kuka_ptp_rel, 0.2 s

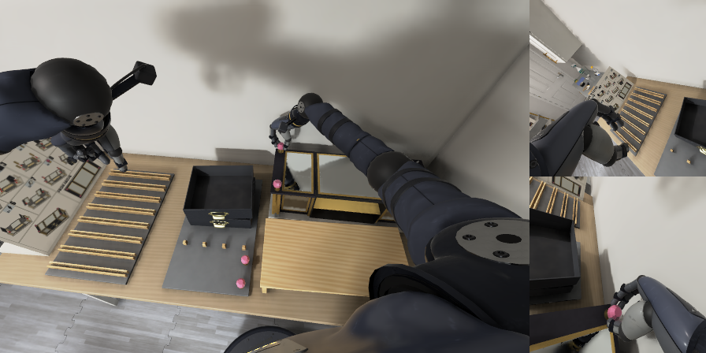R joints 46 34 -36 53 60 -56 -23, 666 -357 206, -8 -3 -100, 93 37 -9, 20, tips 15 27 124, 23 61 125, 6 63 125, -10 43 56, -22 42 51. L joints 99 28 -92 110 63 -103 107, 529 101 475, 0 0 -100, -87 -50 0, 29, tips 15 -25 124, 24 -68 125, 7 -69 125, -10 -40 66, -21 -39 60. Torso joints 923. Base. Head -25 52. Camera 117 -32 827, 56 -26 -79, -43 -90 0

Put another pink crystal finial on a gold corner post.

R: PTP_REL {A1 -5.21, A2 -3.72, A3 8.50, A4 7.24, A5 -22.49, A6 -4.54, A7 28.16}
R: GRIP(5.5)
L: PTP_REL {A1 0.08, A2 0.08, A3 0.06, A4 0.12, A5 0.08, A6 -0.07, A7 0.02}
L: GRIP(29.0)
